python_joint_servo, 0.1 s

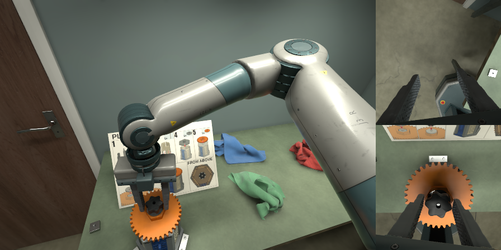R joints 111 6 -99 119 -75 75 -72, 401 68 201, 0 0 -100, 1 -100 0, 54. L joints 129 88 -107 117 -79 109 -111, 402 540 267, 0 0 -100, 63 -78 0, 70. Torso joints 678. Base. Camera 143 -4 624, 84 -7 -54, -8 -100 0
right.servo_j([1.930, 0.111, -1.723, 2.075, -1.306, 1.307, -1.250])
right.gripper.move(0.054)
left.servo_j([2.252, 1.544, -1.870, 2.035, -1.379, 1.904, -1.938])
left.gripper.move(0.070)
torso.move(0.678)
base.move(0.000, 0.000, 0.000)

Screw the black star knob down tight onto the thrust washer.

right.servo_j([1.876, 0.118, -1.668, 2.073, -1.333, 1.374, -1.876])
left.servo_j([2.253, 1.543, -1.870, 2.034, -1.378, 1.906, -1.937])
